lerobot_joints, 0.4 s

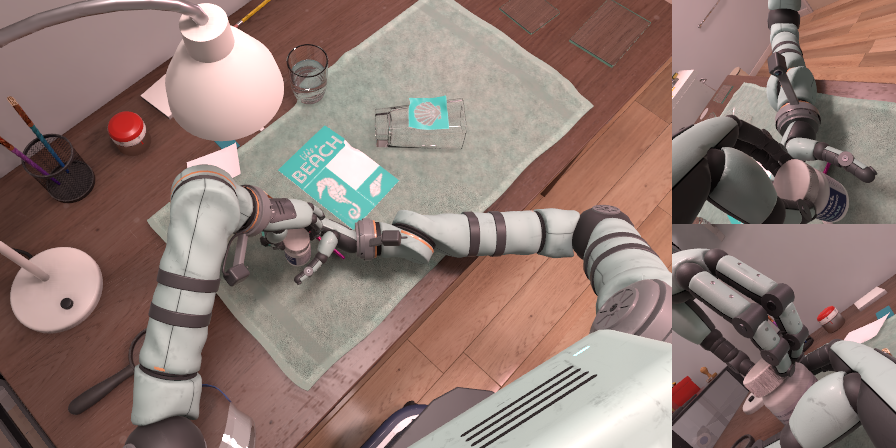R joints 25 47 -36 113 -146 1 -81, 499 -72 857, 9 100 0, 100 -9 -1, 68, tips 13 -1 105, 18 79 107, 3 80 105. L joints 79 13 -37 74 115 -108 -11, 496 -98 893, 0 0 -100, 34 94 0, 32, tips 13 -17 104, 18 -61 105, 3 -60 105. Torso joints 167. Camera 236 84 1658, 28 -29 -92, -71 -71 0
{"right_j1.pos": 25.3, "right_j2.pos": 46.9, "right_j3.pos": -36.0, "right_j4.pos": 112.7, "right_j5.pos": -145.7, "right_j6.pos": 1.4, "right_j7.pos": -81.0, "right_grip.pos": 85, "right_thumb_x.pos": 12.7, "right_thumb_y.pos": -1.3, "right_thumb_z.pos": 104.6, "right_index_x.pos": 17.8, "right_index_y.pos": 79.0, "right_index_z.pos": 107.1, "right_middle_x.pos": 3.5, "right_middle_y.pos": 80.4, "right_middle_z.pos": 104.9, "left_j1.pos": 78.5, "left_j2.pos": 12.8, "left_j3.pos": -36.9, "left_j4.pos": 74.5, "left_j5.pos": 115.0, "left_j6.pos": -107.7, "left_j7.pos": -11.0, "left_grip.pos": 39, "left_thumb_x.pos": 12.7, "left_thumb_y.pos": -16.6, "left_thumb_z.pos": 104.4, "left_index_x.pos": 17.6, "left_index_y.pos": -61.3, "left_index_z.pos": 104.9, "left_middle_x.pos": 3.5, "left_middle_y.pos": -60.4, "left_middle_z.pos": 105.0, "t1.pos": 167.4}

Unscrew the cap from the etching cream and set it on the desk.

{"right_j1.pos": 25.6, "right_j2.pos": 43.6, "right_j3.pos": -35.7, "right_j4.pos": 112.5, "right_j5.pos": -147.5, "right_j6.pos": 4.3, "right_j7.pos": -82.8, "right_grip.pos": 78, "right_thumb_x.pos": 12.7, "right_thumb_y.pos": 5.3, "right_thumb_z.pos": 104.5, "right_index_x.pos": 17.9, "right_index_y.pos": 87.2, "right_index_z.pos": 105.1, "right_middle_x.pos": 3.5, "right_middle_y.pos": 72.7, "right_middle_z.pos": 105.0, "left_j1.pos": 78.6, "left_j2.pos": 12.7, "left_j3.pos": -36.9, "left_j4.pos": 74.5, "left_j5.pos": 115.0, "left_j6.pos": -107.7, "left_j7.pos": -11.0, "left_grip.pos": 21, "left_thumb_x.pos": 13.9, "left_thumb_y.pos": -37.5, "left_thumb_z.pos": 98.6, "left_index_x.pos": 17.0, "left_index_y.pos": -47.0, "left_index_z.pos": 101.3, "left_middle_x.pos": 3.3, "left_middle_y.pos": -53.3, "left_middle_z.pos": 103.0, "t1.pos": 167.4}
